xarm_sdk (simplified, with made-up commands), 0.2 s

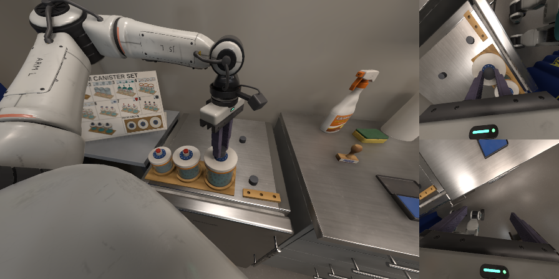R 400 -300 245, 0 0 -100, -11 -99 0, 128. L 391 225 160, 0 0 -100, -100 -3 0, 32. Base. Head 40 42. Camera 133 54 478, 57 48 -67, 64 -76 0
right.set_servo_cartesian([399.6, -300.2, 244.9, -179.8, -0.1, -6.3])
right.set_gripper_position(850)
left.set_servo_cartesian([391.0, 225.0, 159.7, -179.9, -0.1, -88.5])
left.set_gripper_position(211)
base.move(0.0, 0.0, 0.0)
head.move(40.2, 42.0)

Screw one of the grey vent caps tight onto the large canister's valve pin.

right.set_servo_cartesian([400.0, -300.5, 245.1, -179.8, -0.1, -6.3])
left.set_servo_cartesian([390.9, 225.1, 157.6, -180.1, 0.0, -88.5])
left.set_gripper_position(146)
head.move(40.0, 42.0)
